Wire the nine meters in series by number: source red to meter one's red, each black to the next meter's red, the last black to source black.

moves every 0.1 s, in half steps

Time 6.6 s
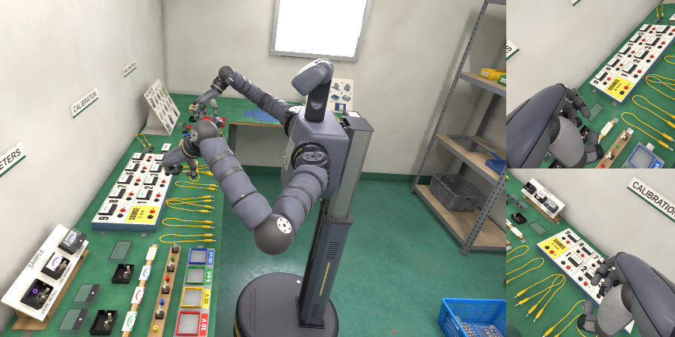C529 R456631590508598479407500464013t517527607i518567608m506543575r490540567l479539560e524625658 L454630466508598519592500461012t517472607i518434608m506456575r490460566l478461560e520622395

R498496490
hold
R500498500500500500500
hold
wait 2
B500500502
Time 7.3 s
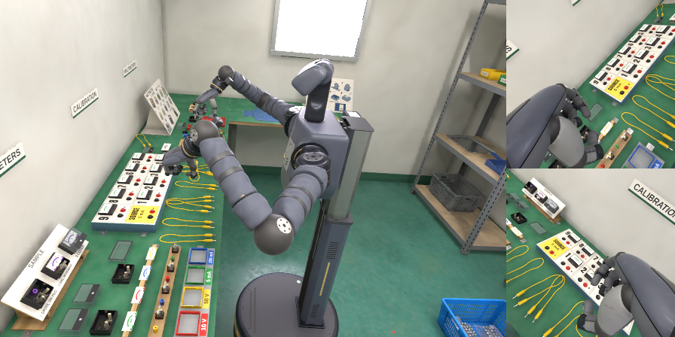C529 R456630589508598480407500464013t517527607i518567608m506543575r490540567l479539560e522625658 L454630466508598519592500461012t517472607i518434608m506456575r490460566l478461560e520622395

B500500507
B500500516
B500500526
R500500496 L501500497 B500500534
B500500541
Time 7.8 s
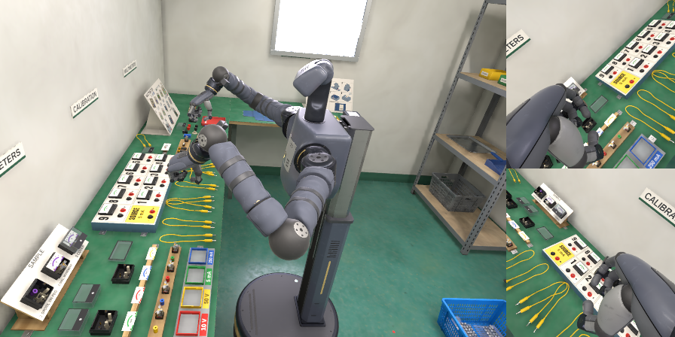C529 R451630579509598481410500456013t517527607i518567608m506543575r490540567l479539560e513625654 L460630457506598520595500469012t517472607i518434608m506456575r490460566l478461560e529622392

L503500497 B500500548
B500500556
R499498498 B500500562
B500500567
B500500572
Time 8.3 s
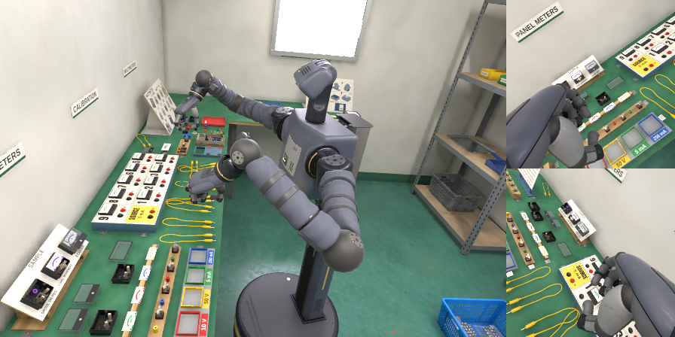C529 R443630554513598483420500440013t517527607i518567608m506543575r490540567l479539560e487625638 L476630436502598520599500488012t517472607i518434608m506456575r490460566l478461560e558622386

R502500499 B500500577
R502500499 L502500499 B500500580
R502500499500498500500 B500500582
B500500584
B500500585
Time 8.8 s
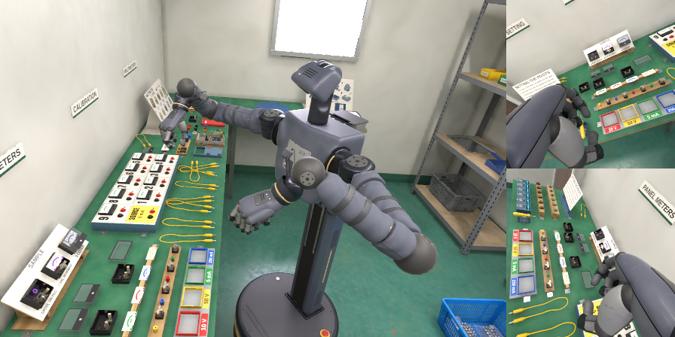C529 R441630510518598488445500417013t517527607i518567608m506543575r490540567l479539560e458625608 L510630409495598520598500521012t517472607i518434608m506456575r490460566l478461560e601622387

B500500585
B500500583
B500500581
B500500579
B500500576
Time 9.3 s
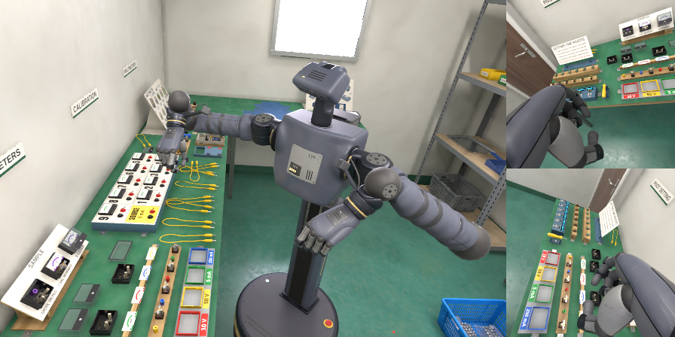C529 R452630471520598494472500404013t517527607i518567608m506543575r490540567l479539560e439625569 L548630395489598518587500549012t517472607i518434608m506456575r490460566l478461560e641622402

B500500571
B500500565
B500500559
R499500503 B500500552
L498498501 B500500545
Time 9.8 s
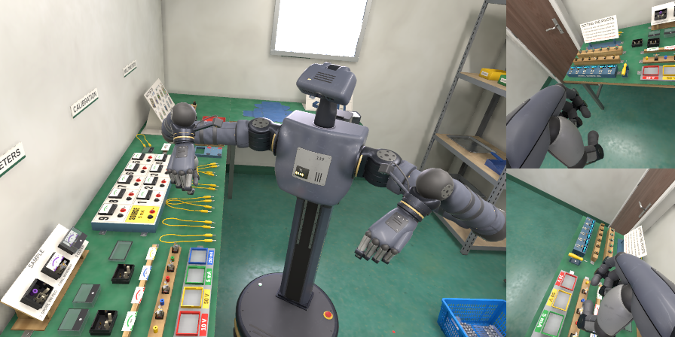C529 R467630446521598499494500400013t517527607i518567608m506543575r490540567l479539560e433625537 L578630393486598515574500567012t517472607i518434608m506456575r490460566l478461560e668622422

B500500538
L498500501 B500500531
R498500501 L498500501 B500500522
L498500501 B500500513
R497500503500502500500 L496500500 B501500505
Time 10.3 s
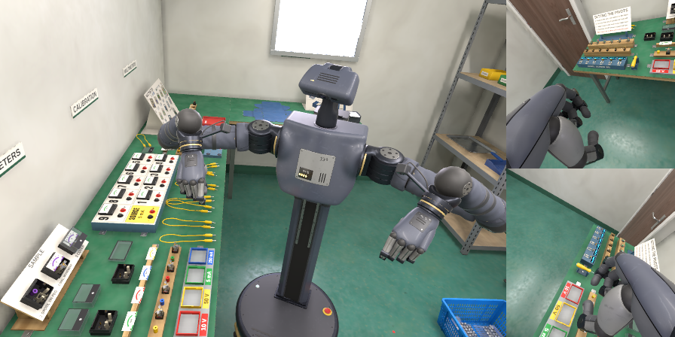C529 R474630437521598501503500400013t517527607i518567608m506543575r490540567l479539560e432625523 L589630394484598514568501573012t517472607i518434608m506456575r490460566l478461560e678622432

B506500501
B516500499
B528500499
L499504492502500499500 B538500499
B547500500
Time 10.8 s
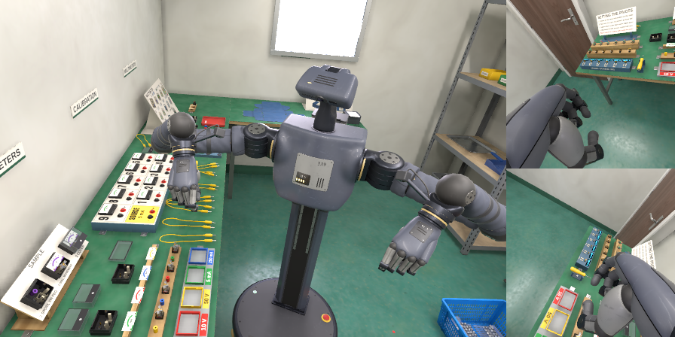C529 R471630428521598500502500400013t517527607i518567608m506543575r490540567l479539560e428625513 L585630385485598513568501573012t517472607i518434608m506456575r490460566l478461560e674622421

B555500500
B561500500
L499500498 B565500500
B568500500
B568500500
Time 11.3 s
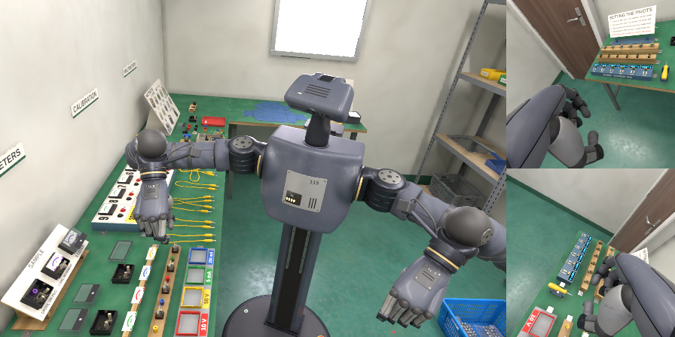C529 R459630397521598501502500400013t517527607i518567608m506543575r490540567l479539560e417625482 L574630354485598514568500574012t517472607i518434608m506456575r490460566l478461560e663622391

B567500501
B564500501
B559500500
B552500500
B544500500
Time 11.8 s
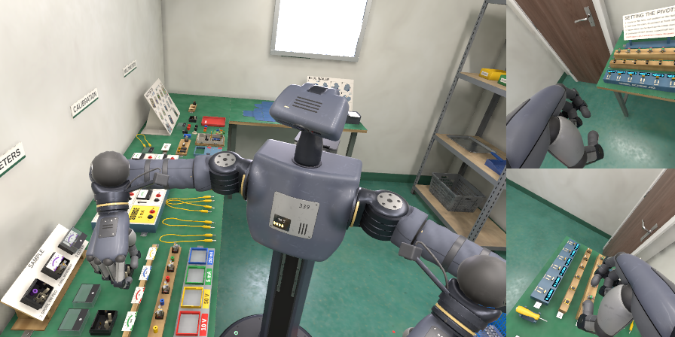C529 R447630363521598501502500400013t517527607i518567608m506543575r490540567l479539560e406625451 L562630320485598514568500574012t517472607i518434608m506456575r490460566l478461560e652622360

B534500500
B524500500
B513500500
B504500499
B499500495
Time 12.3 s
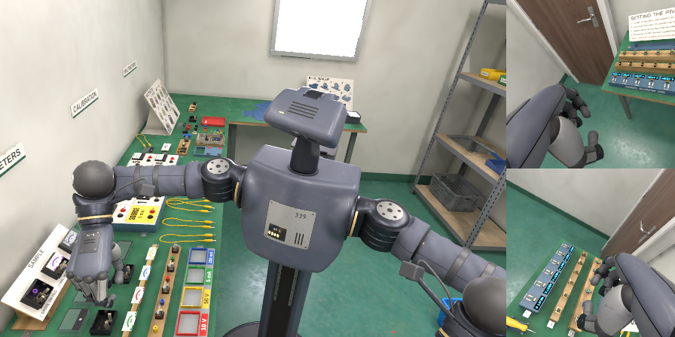C529 R444630355521598501502500400013t517527607i518567608m506543575r490540567l479539560e402625441 L558630312485598514568500573012t517472607i518434608m506456575r490460566l478461560e648622350

B499500488
B500500481
B500500476
B500500470
R499500503 L498500501 B500500464
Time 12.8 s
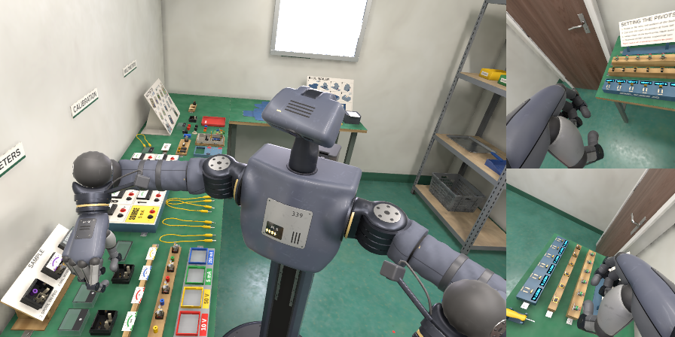C529 R437630364521598499494500400013t517527607i518567608m506543575r490540567l479539560e402625451 L547630311486598515574500567012t517472607i518434608m506456575r490460566l478461560e641622343

R500498504 B500500459
B500500454
R498500501 B500500449
B500500443
L498500501 B500500439
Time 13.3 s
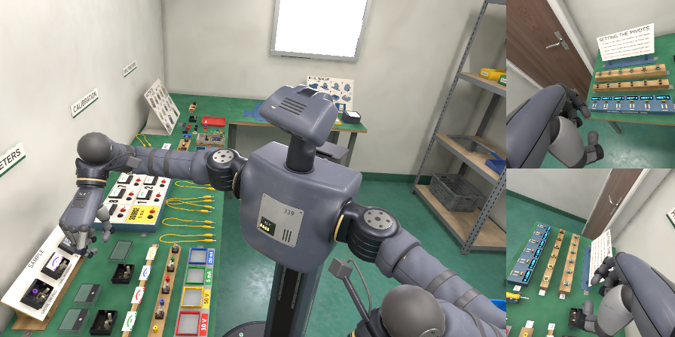C529 R423630386521598495475500403013t517527607i518567608m506543575r490540567l479539560e405625476 L522630313489598518585500553012t517472607i518434608m506456575r490460566l478461560e621622327

B500500435
L499498503 B500500431
B500500427
R501500502 B500500424
B500500421
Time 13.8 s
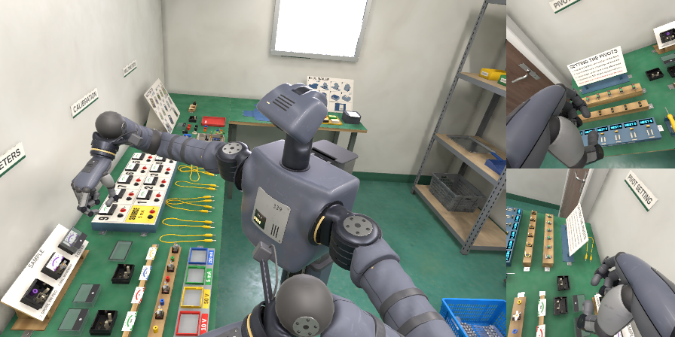C529 R412630420518598490451500413013t517527607i518567608m506543575r490540567l479539560e418625511 L488630323494598520596500528012t517472607i518434608m506456575r490460566l478461560e588622311

B500500419
B500500417
B500500415
L500500500 B500500413
B500500412
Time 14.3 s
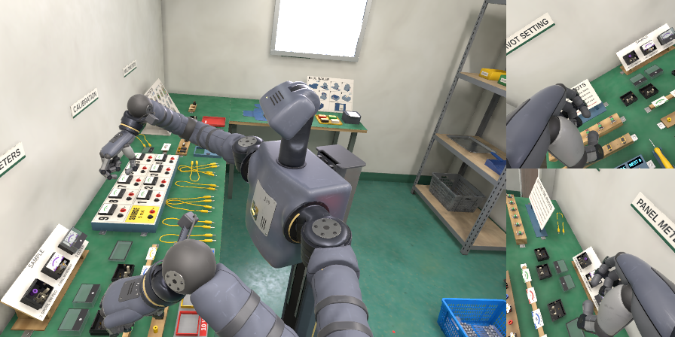C529 R410630457515598485428500430013t517527607i518567608m506543575r490540567l479539560e445624546 L457630343500598521600500500012t517472607i518434608m506456575r490460566l478461560e544622303

B500500412
R501500502 B500500412
B500500413
B500500414
B500500415
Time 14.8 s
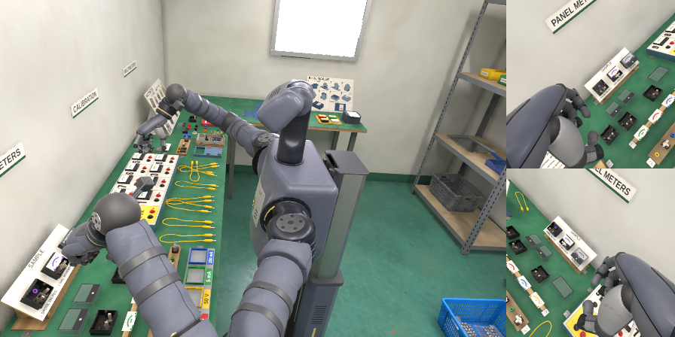C529 R421630499509598481410500457013t517527607i518567608m506543575r490540567l479539560e482625572 L429630376507598520595500469012t517472607i518434608m506456575r490460566l478461560e499623310

B500500416
B500500419
B500500422
B500500425
R499498498 B500500428
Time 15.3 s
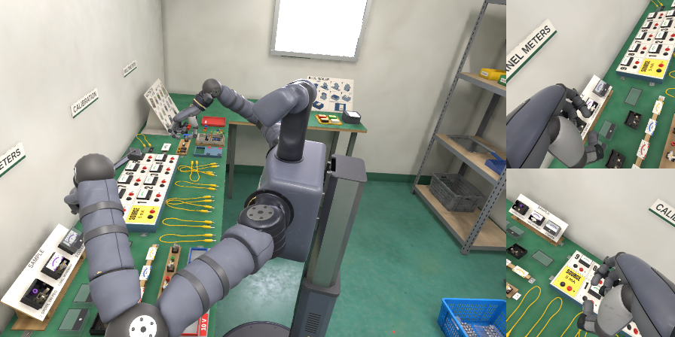C529 R445630535503598479401500488013t517527607i518567608m506543575r490540567l479539560e522625584 L413630416513598516580500440012t517472607i518434608m506456575r490460566l478461560e462623329

B500500432
B500500436
B500500440
B500500445
B500500450
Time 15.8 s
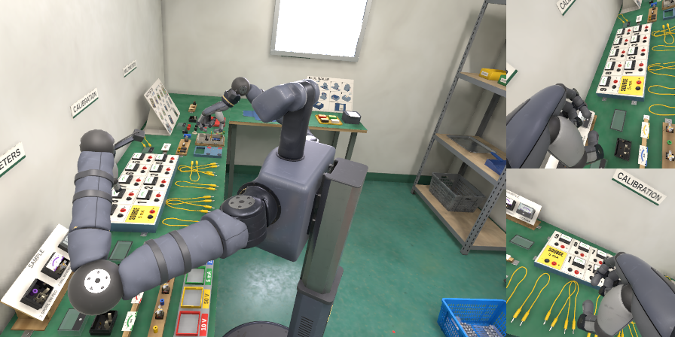C529 R467630555498598479401500510013t517527607i518567608m506543575r490540567l479539560e555624585 L410630446516598513564500424012t517472607i518434608m506456575r490460566l478461560e437622351

L501500497 B500500455
R499500498 B500500460
B500500466
L499500498 B500500472
B500500478
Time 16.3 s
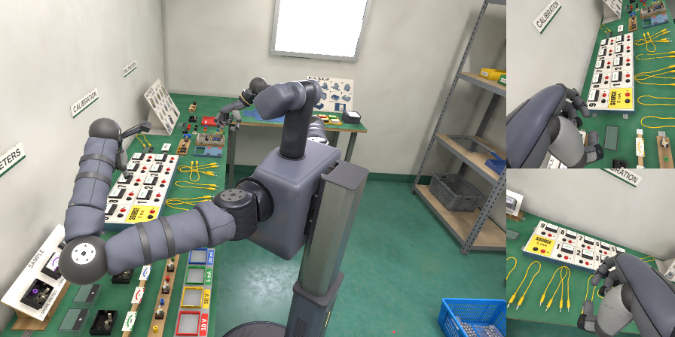C529 R482630563495598479403500523013t517527607i518567608m506543575r490540567l479539560e575625582 L411630463517598511554500416012t517472607i518434608m506456575r490460566l478461560e425622367

B500500484
R497500499 L499500498 B500500490
hold
L499500498
hold
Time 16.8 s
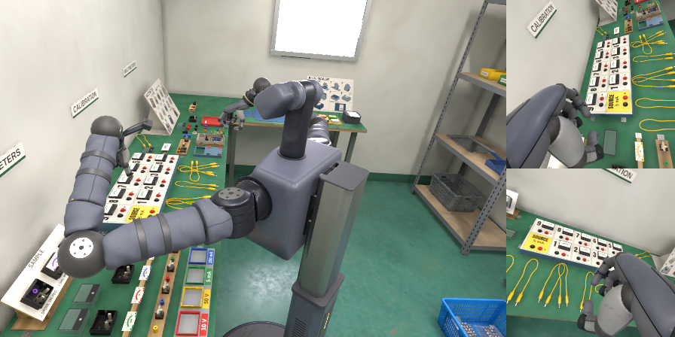C529 R485630565495598479403500526013t517527607i518567608m506543575r490540567l479539560e579625581 L412630466518598511552500414012t517472607i518434608m506456575r490460566l478461560e423622370

hold
hold
R496514501502502499500
R491532504502504499500
R484558504504508499500
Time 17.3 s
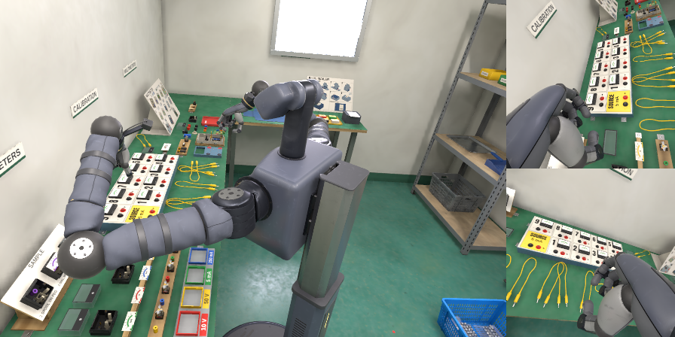C529 R483635565495598481404500528013t517527607i518567608m506543575r490540567l479539560e579625581 L412630466518598511552500415012t517472607i518434608m506456575r490460566l478461560e423622370

R480576508506510498500
R478590509507512497500
R474594510507514497500
R473596508507514497500
R473596508507514497500
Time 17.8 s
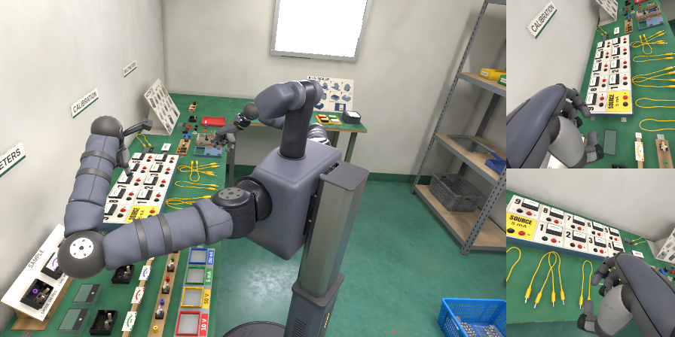C529 R477659568496599487408501539013t517527607i518567608m506543575r490540567l479539560e578632580 L412630466518598511552500415012t517472607i518434608m506456575r490460566l478461560e423622370

R473598508507514497500
R473598508507514497500
R473596508507512497500
R473596508507512497500e476536494
R474596510507514497500e474536493
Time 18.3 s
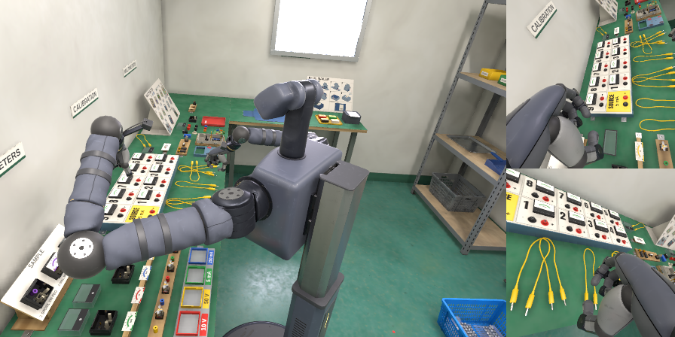C529 R470685571498600494413501550013t517527607i518567608m506543575r490540567l479539560e572643579 L412630466518598511552500415012t517472607i518434608m506456575r490460566l478461560e423622370

R476596510507514497500
R475592508507514497500
R477584507508512499500
R481564505506508500500
R489542504504506499500
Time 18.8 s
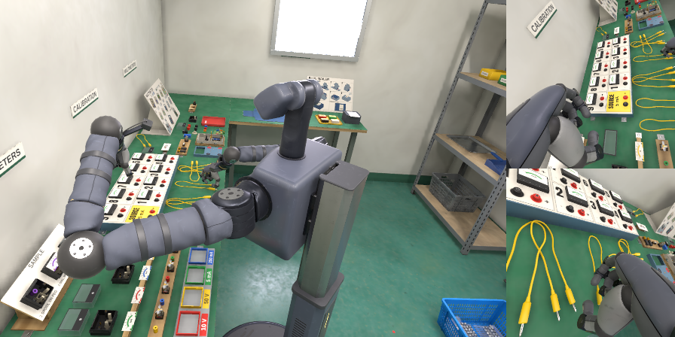C529 R464706573500600500419500558013t517527607i518567608m506543575r490540567l479539560e564654576 L411630466518598511552500415012t517472607i518434608m506456575r490460566l478461560e423623370

R494520502
hold
hold
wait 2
R501514502
R501528502
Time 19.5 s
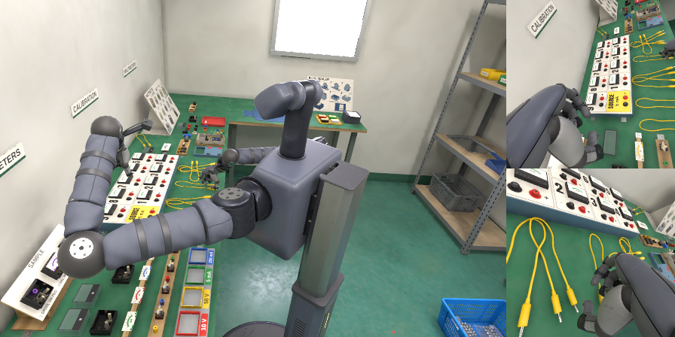C529 R464709573500600500419500559013t517527607i518567608m506543575r490540567l479539560e563655575 L412630466518598511552500415012t517472607i518434608m506456575r490460566l478461560e423623370

R500544500500502500500
R500552500
R503548501
R500534500501500502500
R500524500
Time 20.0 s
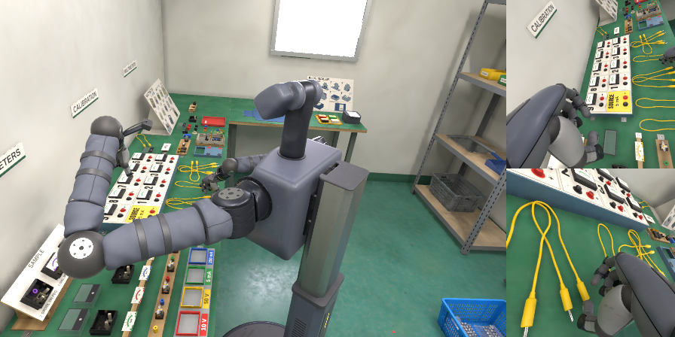C529 R464720574500600500420500560013t517527607i518567608m506543575r490540567l479539560e563660572 L412630466518598511552500415012t517472607i518434608m506456575r490460566l478461560e423623370

R500520500e497502499
R500516500
R500512500
hold
hold
